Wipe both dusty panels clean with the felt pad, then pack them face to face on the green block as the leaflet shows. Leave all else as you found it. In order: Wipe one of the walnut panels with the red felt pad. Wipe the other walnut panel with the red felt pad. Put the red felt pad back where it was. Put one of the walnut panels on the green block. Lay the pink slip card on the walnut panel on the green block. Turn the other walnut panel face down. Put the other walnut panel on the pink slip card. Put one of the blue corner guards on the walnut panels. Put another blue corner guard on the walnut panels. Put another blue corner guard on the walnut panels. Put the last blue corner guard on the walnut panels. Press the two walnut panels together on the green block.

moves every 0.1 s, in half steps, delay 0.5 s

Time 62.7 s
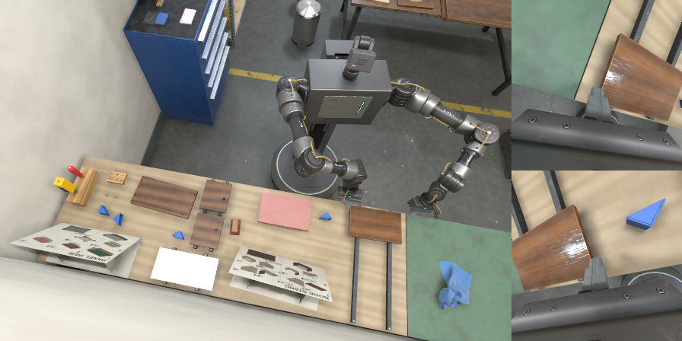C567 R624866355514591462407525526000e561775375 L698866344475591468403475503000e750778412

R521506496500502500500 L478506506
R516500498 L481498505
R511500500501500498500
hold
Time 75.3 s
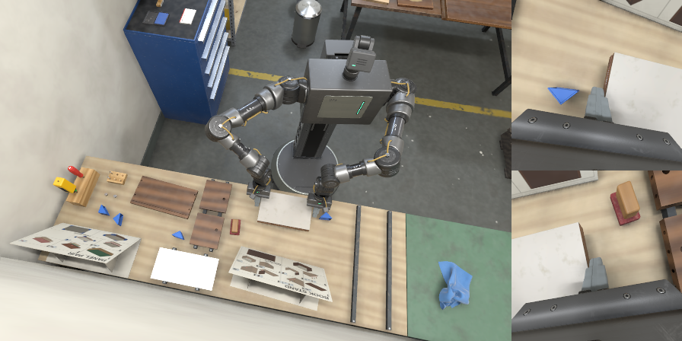C567 R509863357492591458402500518000e467770412 L581863344492591458402500518000e641775378

hold
hold
L502498501
R512488498
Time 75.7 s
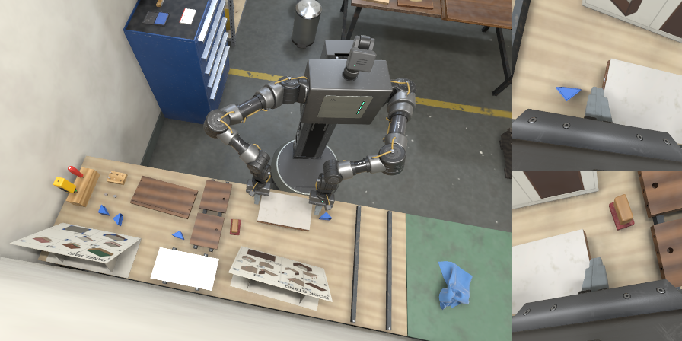C567 R508855357492590458402500518000e466766414 L582855344492591458402500518000e643770377

R532466492e524468473
R553446488
R565434486
R569430486
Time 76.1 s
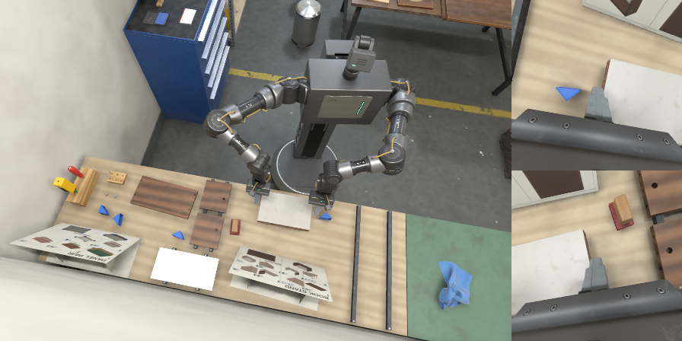C567 R508855357492591458402500518000e466766414 L581856344492591458402500518000e643770377

R567428485
R560436487
R553444488
R538460492e537462485 L500500500
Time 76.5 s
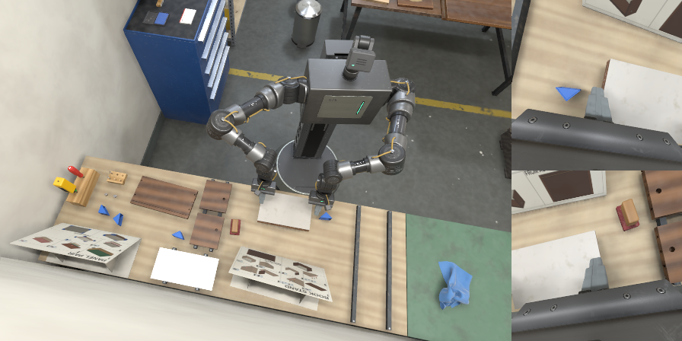C567 R516847356492591458402500518000e470760410 L581855344492591458402500518000e643769377

R519480497
hold
R498502499
hold
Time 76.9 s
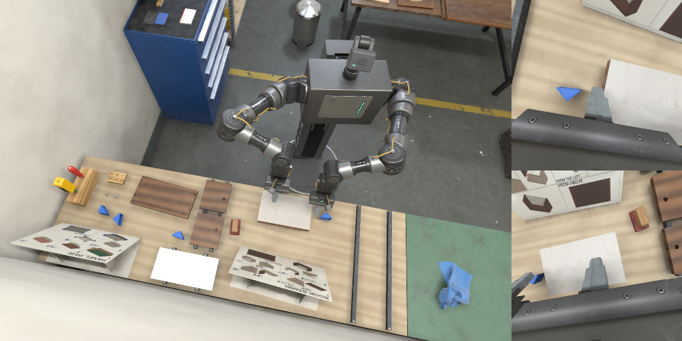C567 R531831353492591458402500518000e484746401 L582855344492591458402500518000e643769377

B500500498
B501500492
B501500482
B502500472
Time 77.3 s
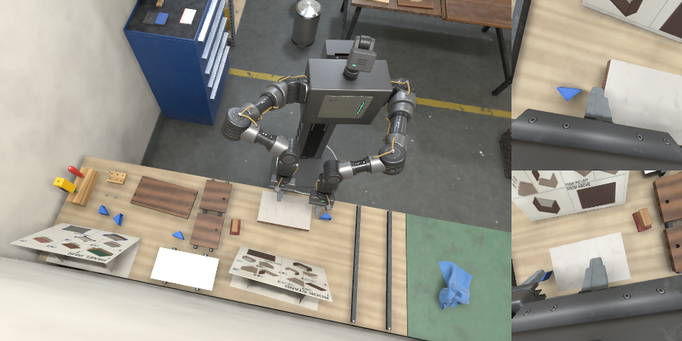C567 R534829353492591458402500518000e487743400 L582855344492591458402500518000e643769377

R495500502 L495500502 B502500463
B503500455
B503500448
R499500502 B504500441
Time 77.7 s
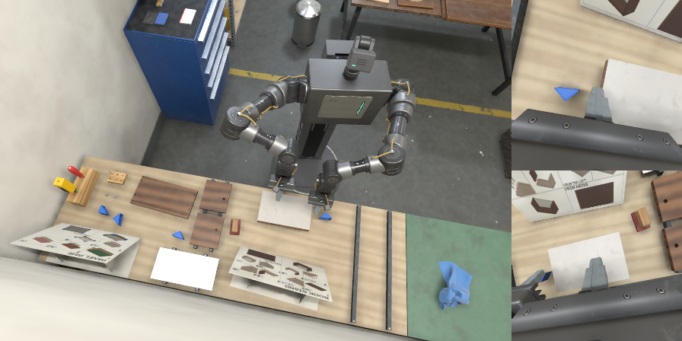C567 R532829353492591458402500520000e486743401 L580855344491591458402500519000e642769377

R499500502 B504500436
B504500430
L497500501 B504500425
B504499422
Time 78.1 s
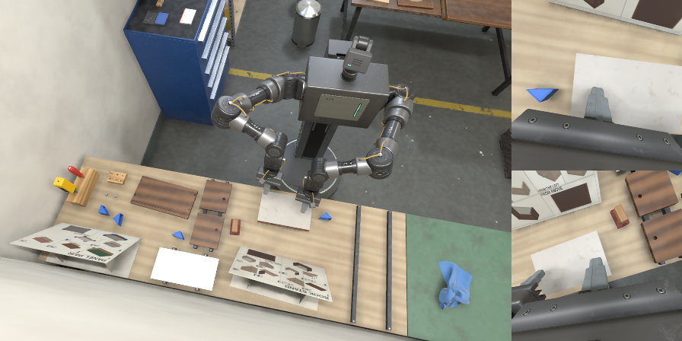C567 R516829363487591460405500531000e477743413 L562855348487591460405500531000e630770373

B505499420
R501498503 B505499419
B504499421
B504499422
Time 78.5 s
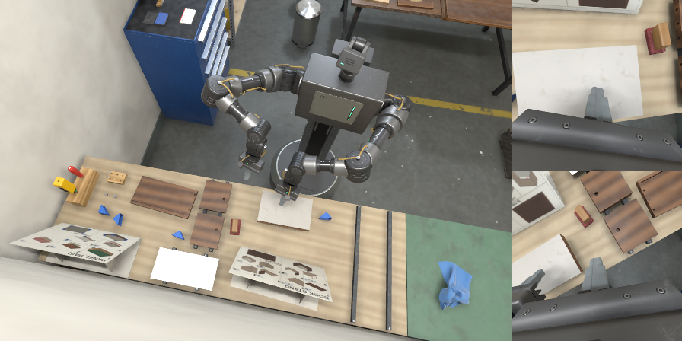C567 R493829382479591463413500550000e465743438 L535856358479591463413500550000e607770369

B505499423
B504499426
B504499431
R501500498 B503499436
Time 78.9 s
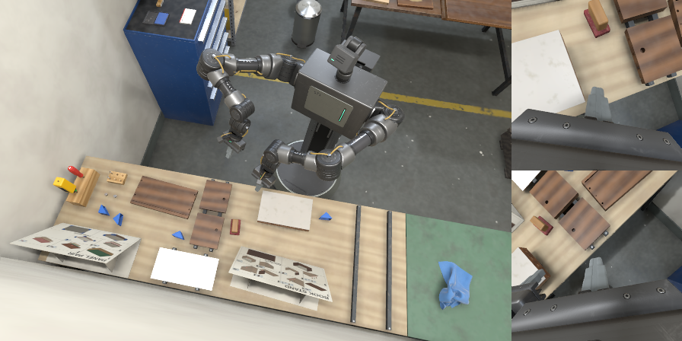C567 R469829415470591470430500572000e458743481 L503856380470591470430500571000e572770372

L503498499 B503499443
B503499449
B502499457
R501500498 B501499467
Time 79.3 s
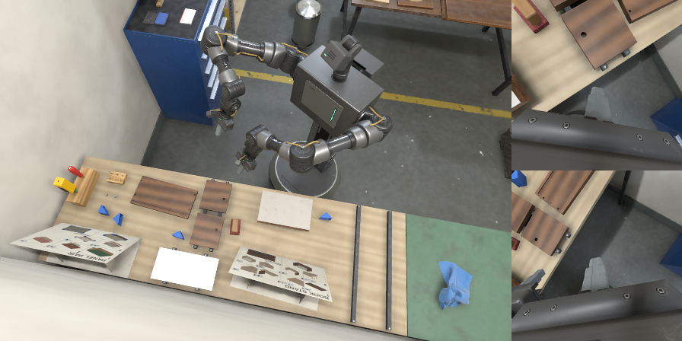C567 R457829442464591477446500584000e459743506 L484856402464591477446500584000e553770379

B501499475
R502498496 L502498496 B501499483
R500500496 L502500494 B500499492
L502500496 B503499496
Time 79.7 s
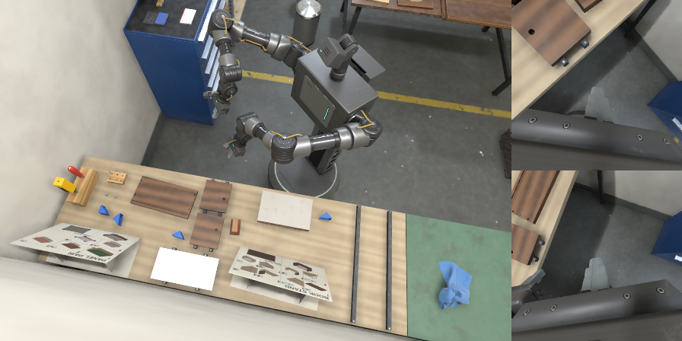C567 R452829467461591483461500592000e465743530 L471855422461591483461500592000e535770388

B509499493
B517499490
B525499488
B532499486
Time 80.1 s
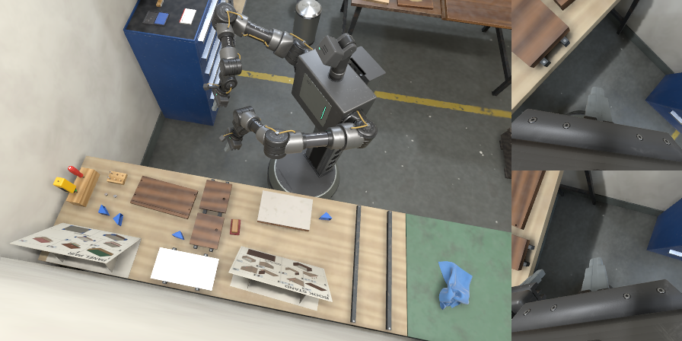C567 R451829476460591486467500594000e469743541 L468855431460591486467500594000e527769394

B539499483
R499500497 B544499479
B550499474
R499500502 B555499469
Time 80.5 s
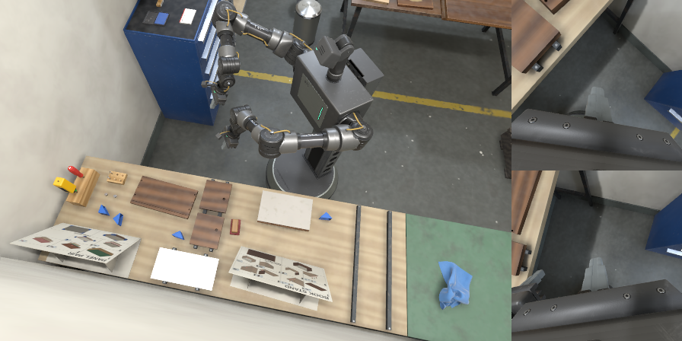C567 R447828480459590488471500596000e468743543 L462855434459590488471500596000e521769394

L497502503 B560499465
B564499461
R497502501 B566499458
B568498455
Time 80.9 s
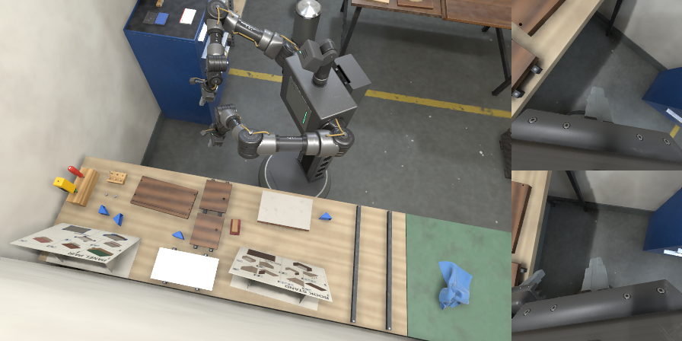C567 R432829485458590491479500598000e459743546 L443855437458591491479500598000e500769394

B570498452
B571498452
L499500502 B571498452
B570498451
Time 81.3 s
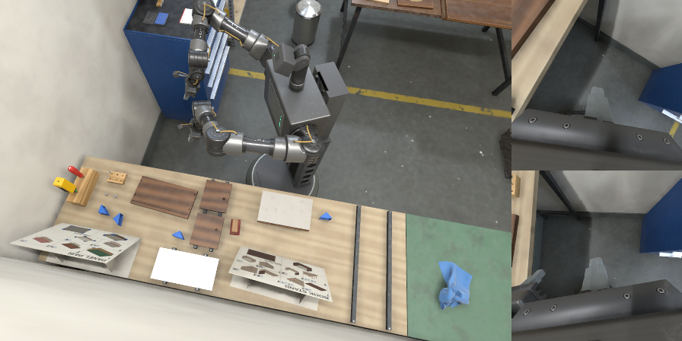C567 R410829495458591496491500600000e444743552 L414856446458591496491500600000e467770396

B568498452
B566498453
B564498454
B559498457
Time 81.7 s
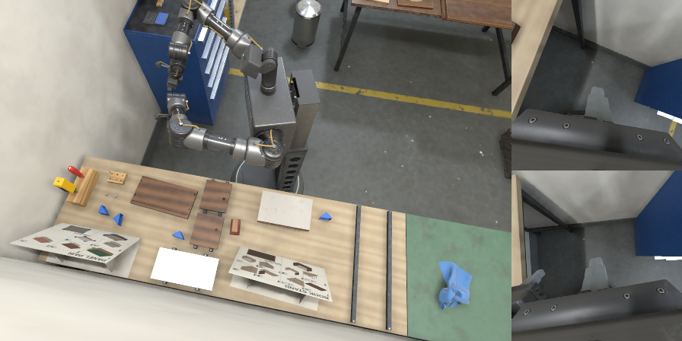C567 R386829510458591502506500600000e429743562 L384855462458591502505500600000e429770404

B555498461
B549499465
B543499470
B538499473
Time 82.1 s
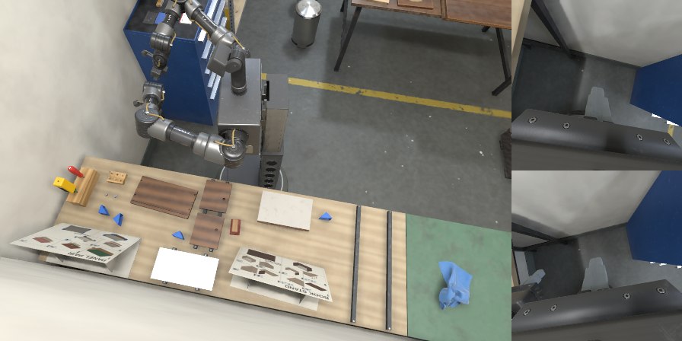C567 R366829528458591508520500598000e416743573 L357855480459591508520500598000e393769417

B532499477
L501500498 B524500483
R502498496 B516500489
B509500493
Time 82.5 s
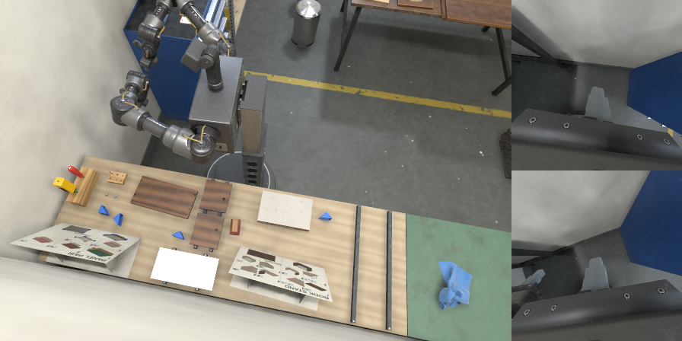C567 R352829544460591513531500595000e407743584 L338856498460591513530500595000e366769431

B503500498
B500500504
B499500512
B499500521
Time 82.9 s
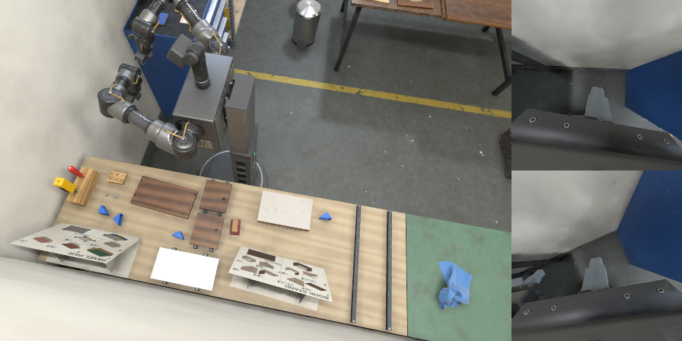C567 R345829554461591515536500593000e402743591 L328856508461591515536500593000e350770441

R496500498 L497500497 B500500529
R497500497 B500500536
B500500543
R501500498500498500500 L501500498 B500500549
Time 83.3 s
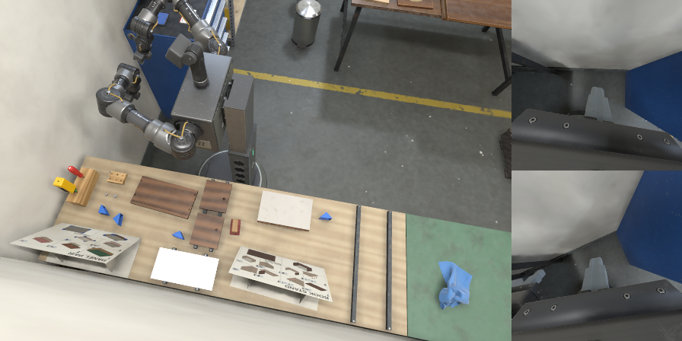C567 R344829553460591515536500593000e399743591 L327855507460591515535500594000e348770441

R501498498 B500500555
L499500497 B500500560
R499500497 B499500566
B499500569
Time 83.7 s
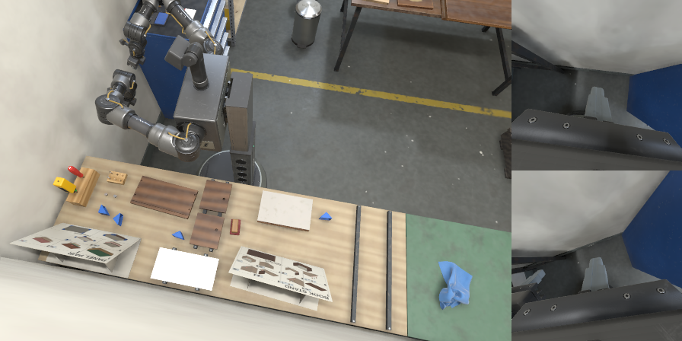C567 R335829542459591511527500596000e389743586 L323855495459591512527500596000e350769433

B500500574
L503498499 B500500577
B500500580
L501500498 B500500583
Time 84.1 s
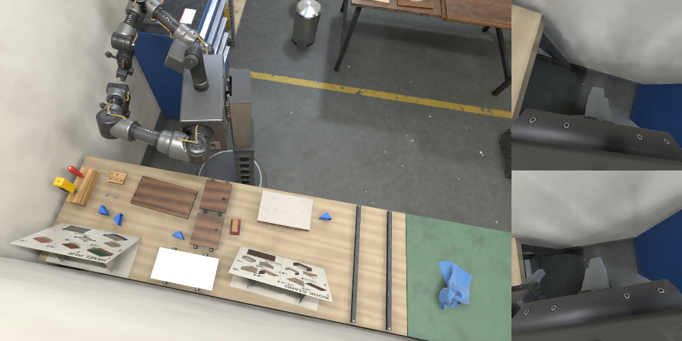C567 R322829519458591504509500600000e369743572 L318855471458591504510500599000e355770415

R501498498 B500500583
B499500584
B499500583
B499500583
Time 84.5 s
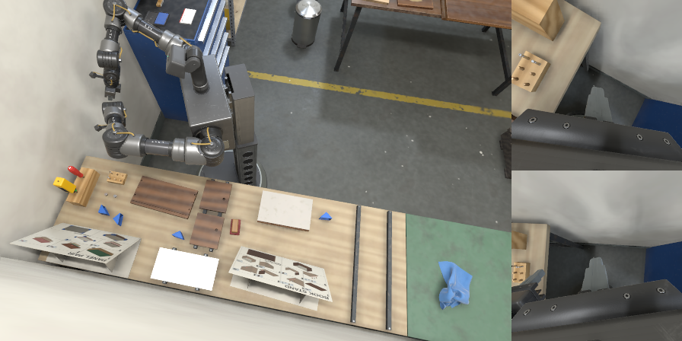C567 R311829482458591493484500599000e340744542 L319855434458591494484500599000e371769387

B500500581
B500500579
B500500577
B500500573
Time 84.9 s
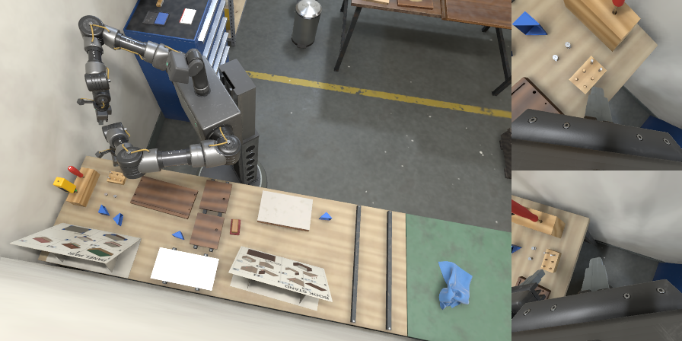C567 R309829448461591484462500593000e326744518 L328856403461591485463500593000e385769371

B500500569
B499500564
B499500559
L499498502 B500500553
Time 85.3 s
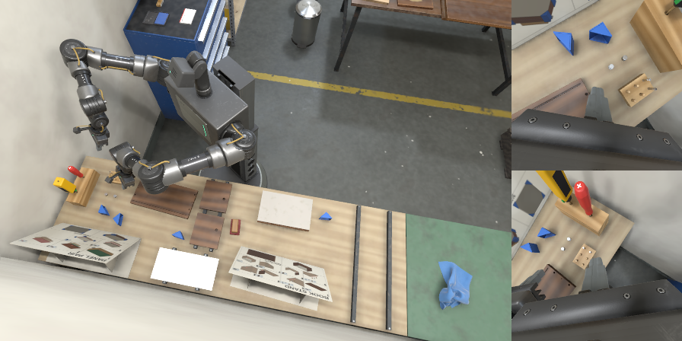C567 R316829411466591475441500581000e315744483 L344856372466591476442500581000e409769355

B500500546
R499500502 B500500540
L499500502 B500500534
B500500526
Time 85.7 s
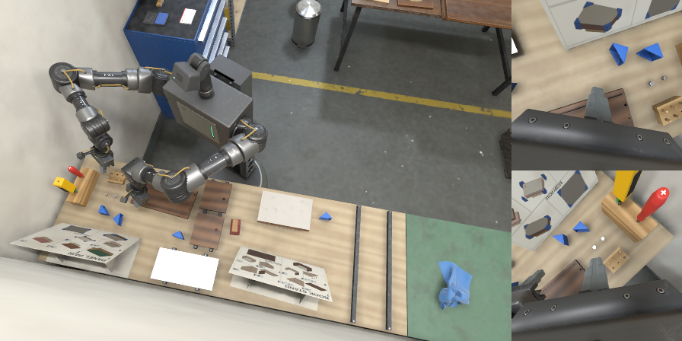C567 R330829380472591468424500565000e313744445 L367856348472591468425500566000e436770345

R499500502 L499500502 B500500519
B500500511
R498500504 L497500501 B500500505
hold
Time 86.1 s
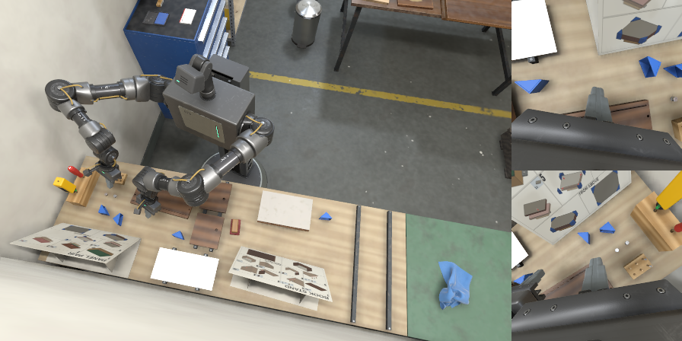C567 R339829365476591465417500556000e315744430 L379855338476591465418500557000e447769343

hold
hold
R498504499501502498513 L505502498503500499514
R478528495507508494500 L520510489508496497500
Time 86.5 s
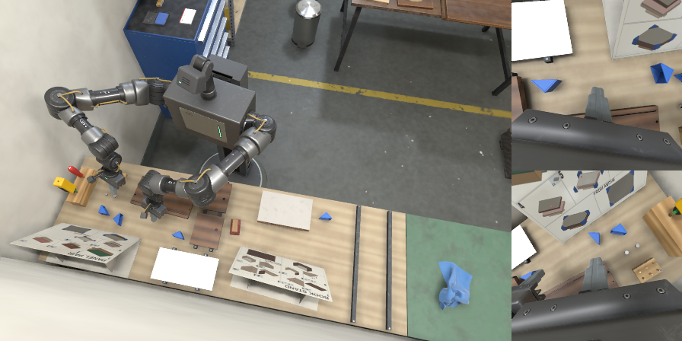C567 R344829360478591464415500552000e317744421 L385855334477591464415500553000e454770343

R456554490514514488529 L537518479517490492530
R443570486515518485500 L548524470520488489500
R437576484516520483527 L550526469522488490518
R436578486518522484500 L552526470522488490500
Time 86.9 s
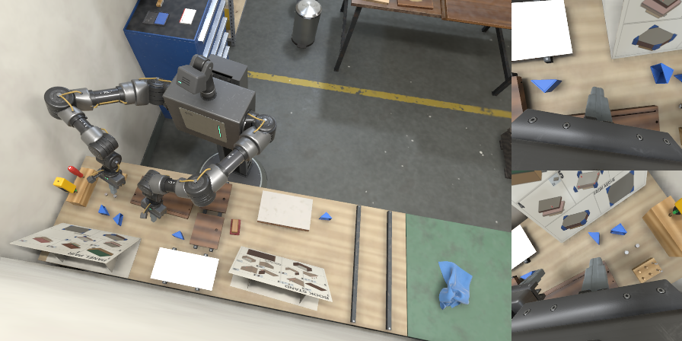C567 R344829360478591464415500552000e317744421 L385856335478591464415500553000e454770343

R439578485518522484519 L554524471523488488517
R439578485518520484500e507548468 L553524473523488488500
R439576485516520483514e515546459 L549522471520488489515e518508488
R443568486515520485500 L549522473520488489500e514506488
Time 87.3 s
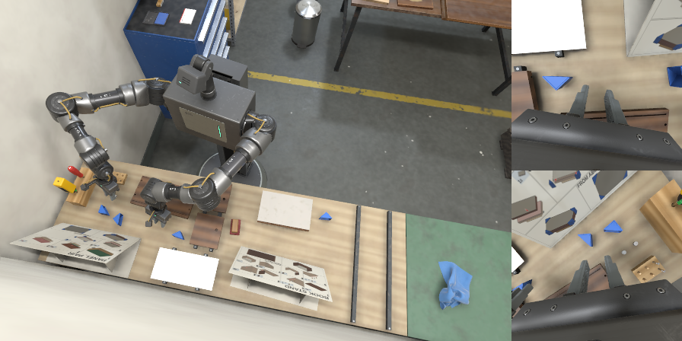C567 R334841357483595475421502562036e314751421 L393860330485595474412499547037e459772339

R455556489512516488500 L540518478517490490500
R475532493508510492500 L525510487511494494500
hold
R499498502 L502498501
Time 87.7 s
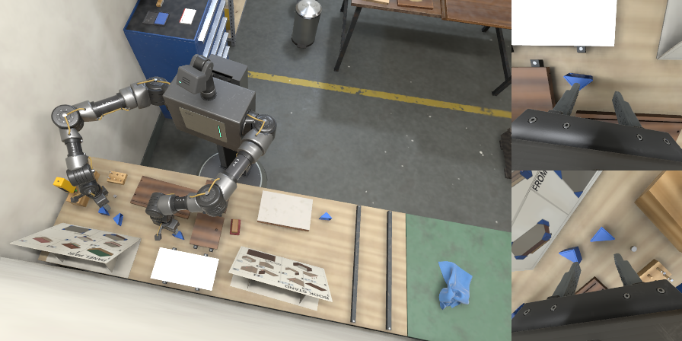C567 R320858354493599491432501574069e314763416 L405865324494599490408498538068e465775335

R499498502
hold
R501504498 L500504500
R503522499 L503522499
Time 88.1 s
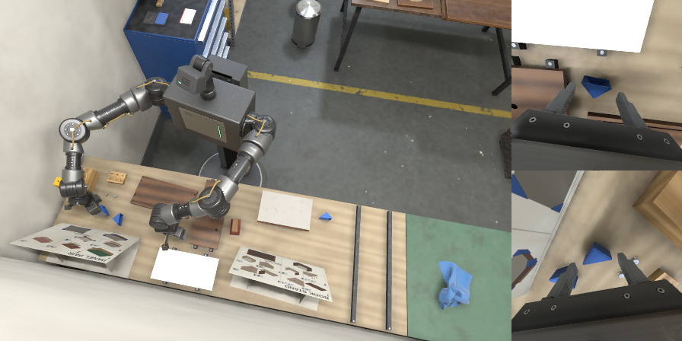C567 R312868352501600500440500580074e319771407 L412868320500600501405500532074e467777333

R503542499 L502542501
R501550498500502500500 L500550500500498500500
R500548500 L500548500
R501530498 L500532500
